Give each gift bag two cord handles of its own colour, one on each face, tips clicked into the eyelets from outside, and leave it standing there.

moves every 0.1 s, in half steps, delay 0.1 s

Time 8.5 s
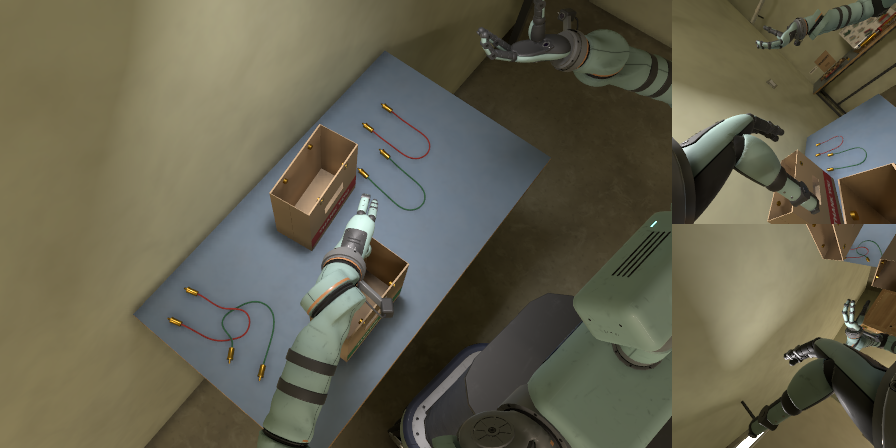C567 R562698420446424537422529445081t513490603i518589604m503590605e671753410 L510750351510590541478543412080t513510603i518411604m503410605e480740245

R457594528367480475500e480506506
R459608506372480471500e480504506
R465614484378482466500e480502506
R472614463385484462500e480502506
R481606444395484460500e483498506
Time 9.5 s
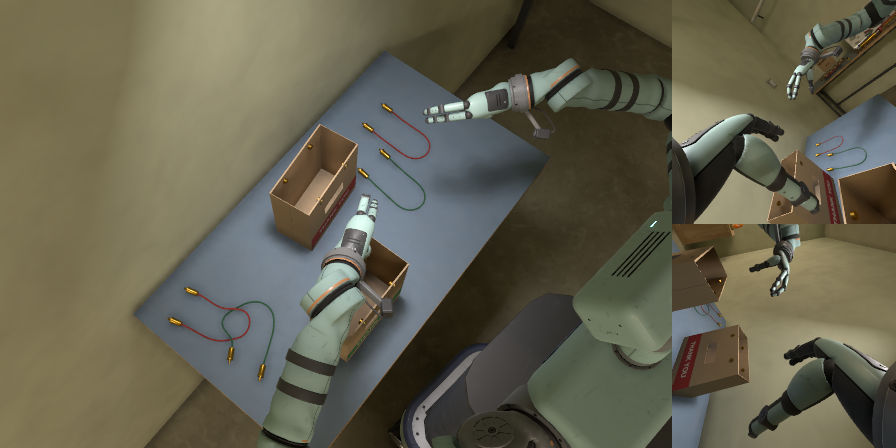C567 R550755405442579518422451462081t513490603i518589604m503590605e662755413 L510750351511590541478543412080t513510603i518411604m503410605e480740245

R516526447459492473500e489502503
R514516458468492479500e489502503
R512510470478494485500e490502502
R508504483488496492500
hold
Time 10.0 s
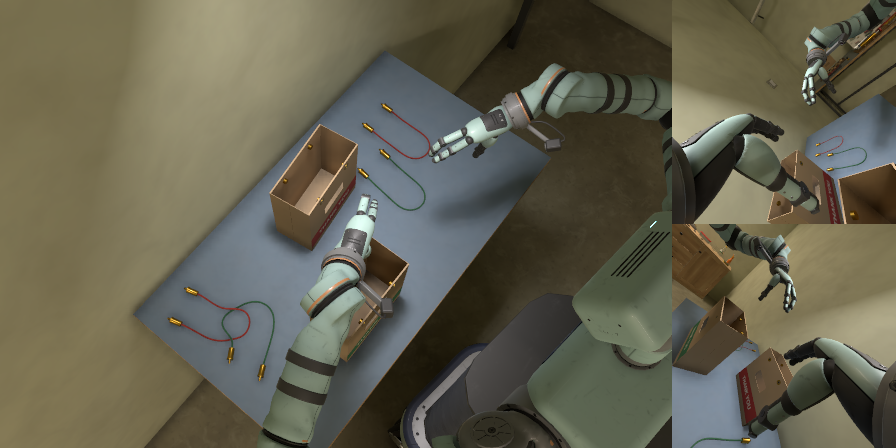C567 R554762392460591487414458471081t513490603i518589604m503590605e660755413 L510750351511590541478543412080t513510603i518411604m503410605e480740245

hold
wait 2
R501496499
R503494497
hold
hold
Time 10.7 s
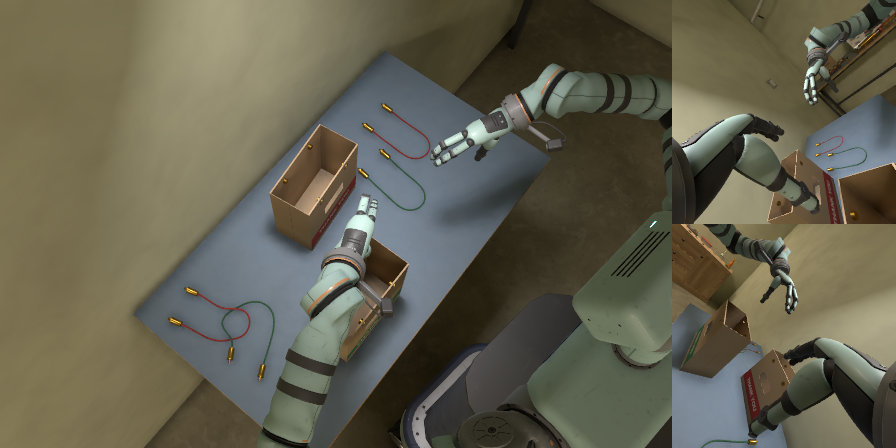C567 R555762392460591487414458471081t513490603i518589604m503590605e660755413 L510750351511590541478543412080t513510603i518411604m503410605e480740245

hold
Rm500498500
Ri498500500m500484499
Ri497500500m500463488
Ri496500500m501453468
Ri497500500m502463463
Ri498500500m502482471
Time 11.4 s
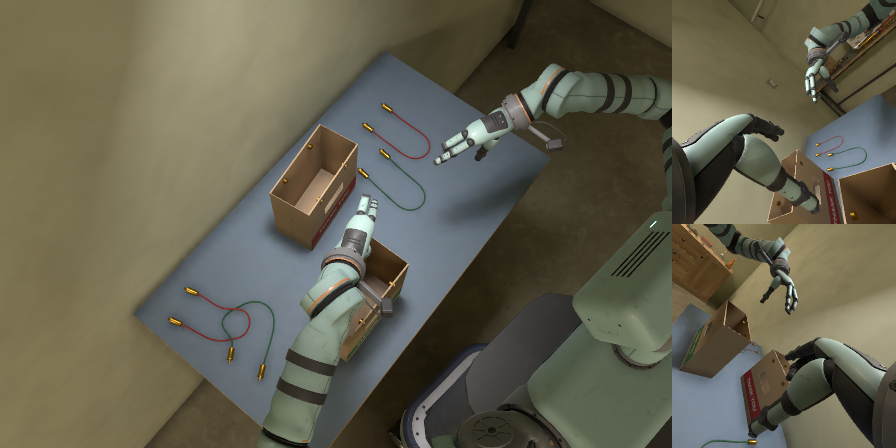C567 R555762392460591487414458471063t513490603i514589604m504542579e660755413 L510750351511590541478543412080t513510603i518411604m503410605e480740245

Rm501495487
Rm500498494
Ri500499500m500500496 Lm500501500
R496506504501500499500t500506501i500494501 Lt500494501i500506501m500506500
R488520516503496497500t500509499i499490497 Lt500489501i500511501m500512500
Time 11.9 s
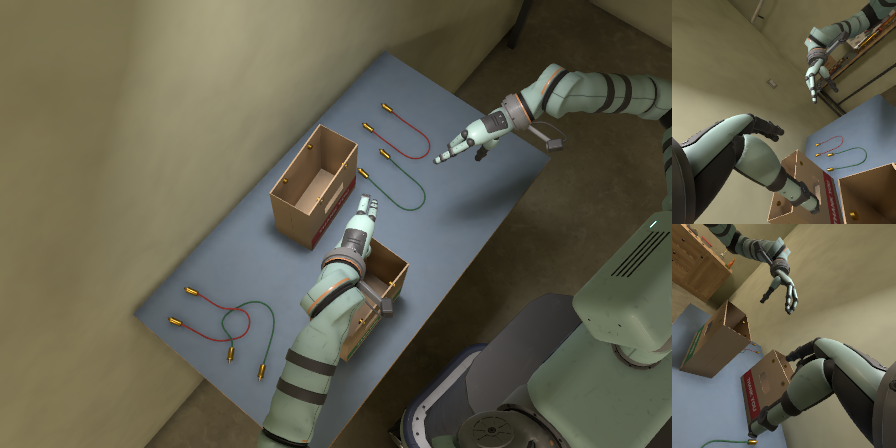C567 R554763393461591487414459470056t513492604i513585605m505537563e660755413 L510750351510590541478543412080t513508604i518414605m503414605e480740245

R477540531507492496500t500511496i500485490 Lt500488501i500512501m500512500
R470556544511488494500t500513489i500487487 Lt500488500i500511500m500512500
R465566549512486492500t500512488i500490490 Lt500489500i500511500m500512500
R464566551512486492500t500512490i500490495 Lt500488500i500511500m500512500
R464566551511488494500t501511495i501490499 Lt500488500i500511500m500511500
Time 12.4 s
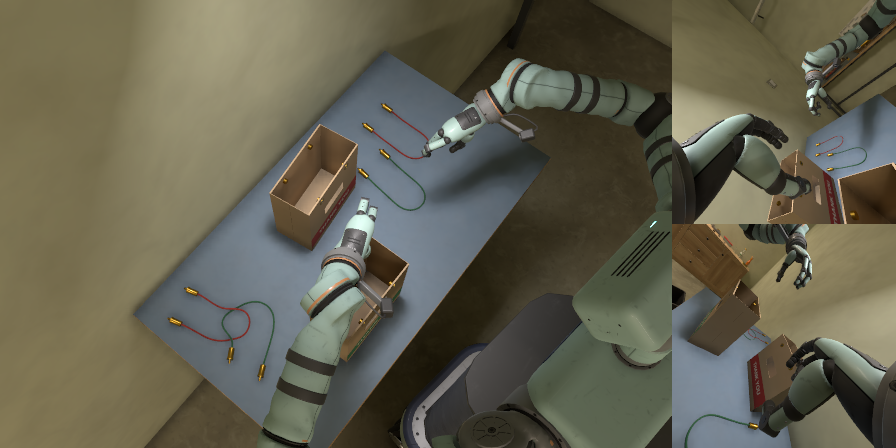C567 R546779404467594490416466458030t513510593i513567592m505537563e649763413 L510750351510590541478543412048t513491605i518431606m503431605e480740245

R465566549513488495500t501510498i502489500 Lt500493500i500503500m500501500
R465568549515486495500t501505499i501495499 Lt501478495i500513497m500506498
R464568551517486494500t500502500i500496500 Lt500499500i500503500m500503500
R464568551518486489500t500505500 Lt500492499i500508499m500505500
R464566551519486488500t500502499i501493498m500500499 Lt499508502i500496501m500501501
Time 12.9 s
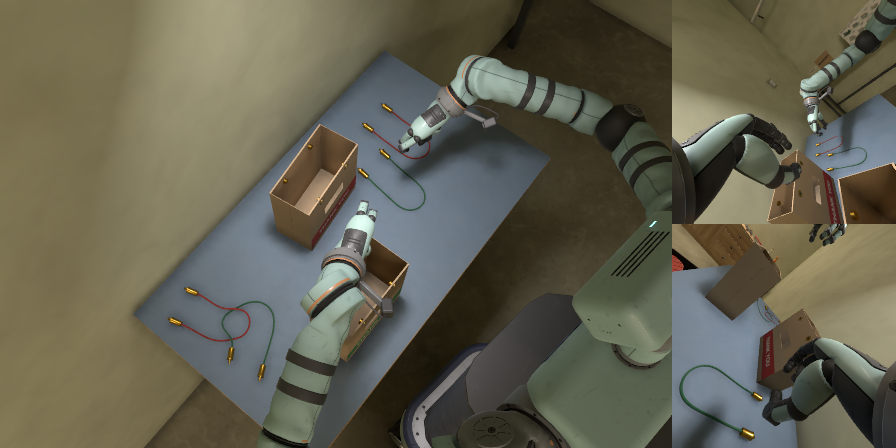C567 R536798419474597498421478443016t514519591i514557592m505537563e632769410 L510750351510590541478543412025t513478604i518441605m504439605e480740245

R464564551524486486500t500500499i500499500
R464564548525486485500t500501499i500499499 Lm500499500
R472552539524488486500t500502501i499503501
R483534525517492491500m500500501
R492514514510496495500
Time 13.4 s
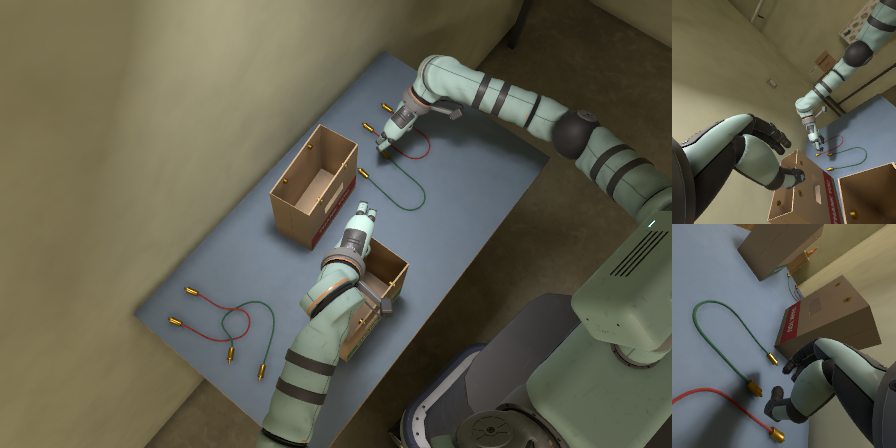C567 R527814430485598513428498431012t514522591i514556592m505537562e611767405 L510750351511590541478543412032t512483605i518438605m504438605e480740245

R499502504 L504496498
hold
hold
hold
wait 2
L504494498
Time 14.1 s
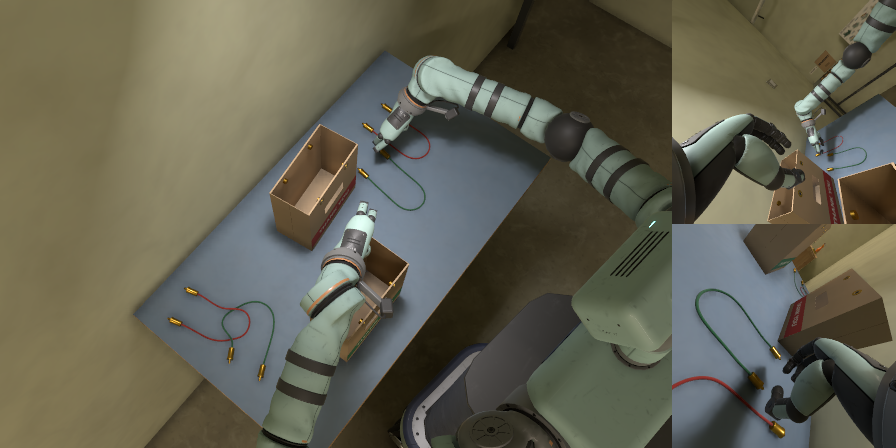C567 R527815431486598515428500431012t514522591i514556592m505537563e610766405 L510750351511590541478543412032t512483605i518438605m504438605e480740245

hold
hold
R504498498
R504508496
R504520493
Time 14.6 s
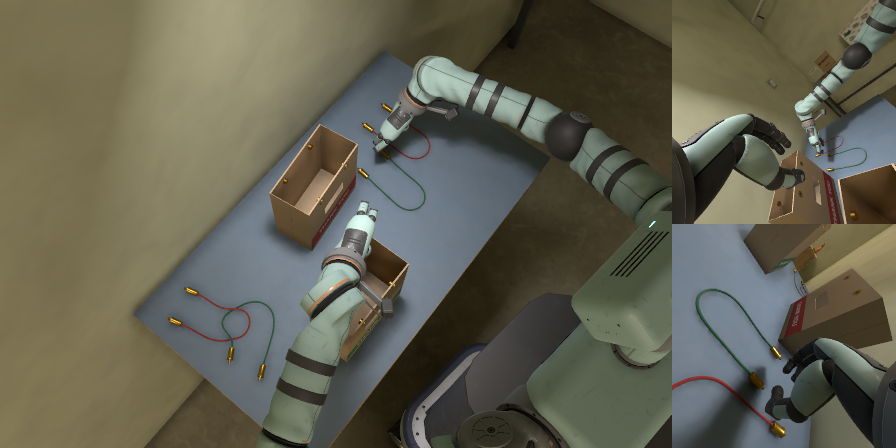C567 R527816431486598515428500431012t514522591i514556592m505537563e610767405 L510749350511590541478543412032t512483605i518438605m504438605e480740245

R507540490
R507552487
R507542490
R505524494
R503510497
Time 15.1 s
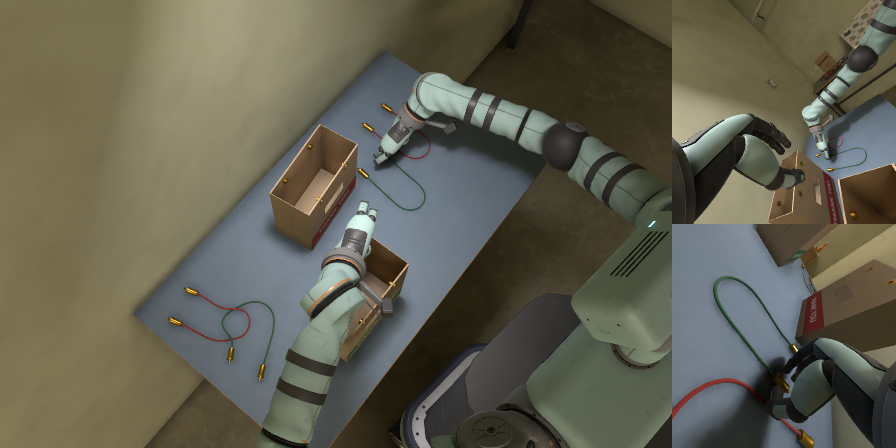C567 R528827429486598515428500431012t514522591i514556592m505537563e610772402 L510749350511590541478543412032t512483605i518438605m504438605e480740245

R503504497
hold
hold
R503498500t501503499i501497500
Rt501505499i501495500
hold
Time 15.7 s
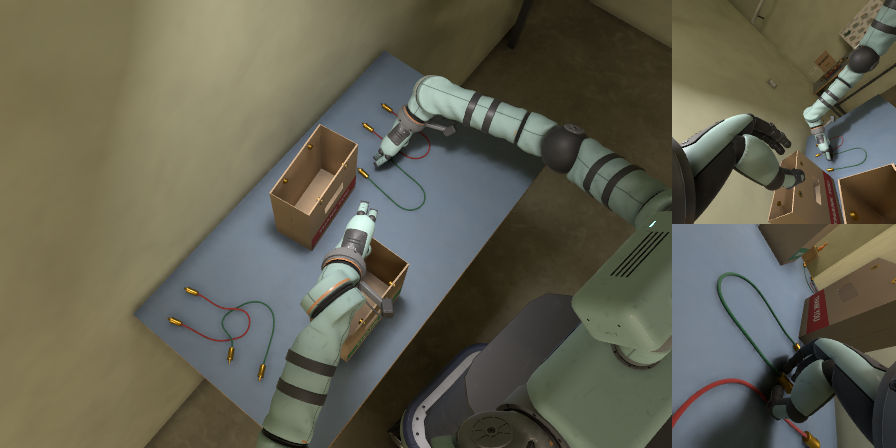C567 R528828429486598515428500431010t514523591i515555591m505537563e609772402 L510749350511590541478543412032t512483605i518438605m504438605e480740245

Rt500503500i500495500
Ri500495500
Rt500501500
Rt500497500i500500501
Rt501505497i501495497m500500498
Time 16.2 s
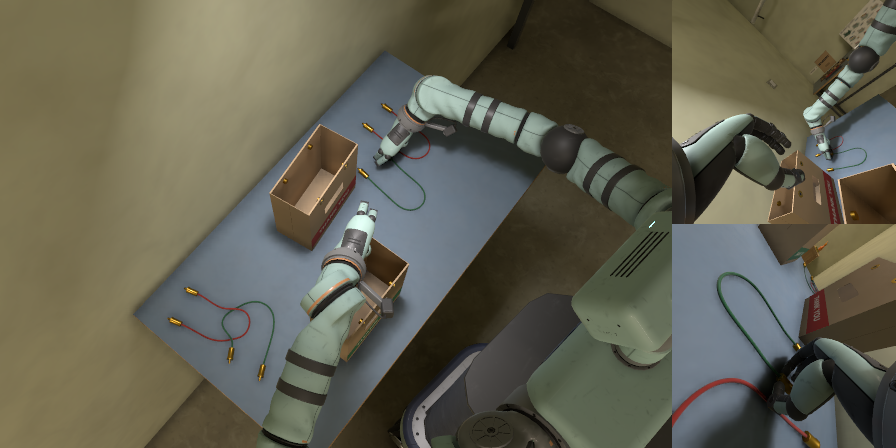C567 R528828429486598515428500431004t515527591i515549591m505537563e609772402 L510749350511590541478543412032t512483605i518438605m504438605e480740245

Rt501512493i502489493m500500497
Rt502517491i503485490
Rt502515492m500500497 L503498497499502499500
R503488497t501511495i502488493m500500497 L507506493494506497500
R504480496t501507498i501492496 L511516491493510496500
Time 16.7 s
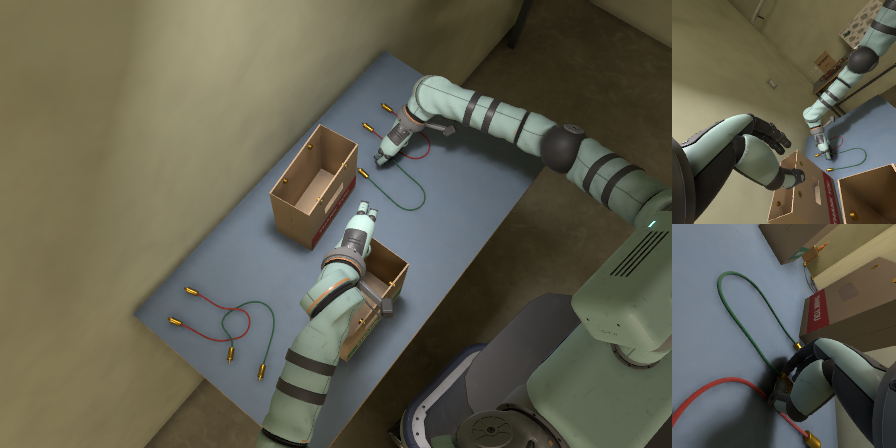C567 R528828429486598515428500431001t515529588i516548590m505537559e609772402 L510750350512591540477542412032t512483605i518438605m504438605e480740245

R505472488500498503500t501505499i501493497m500500497 L515528490488516492500
R508466477496498504500 L518538484484522488500
R513462460492498509500m500500497 L519540482483524486500
R519458438488498513500t501508496i501491495 L522540482483524486500
R527458421482496516500t501510495i500489494m500500498 L522542482481524488500
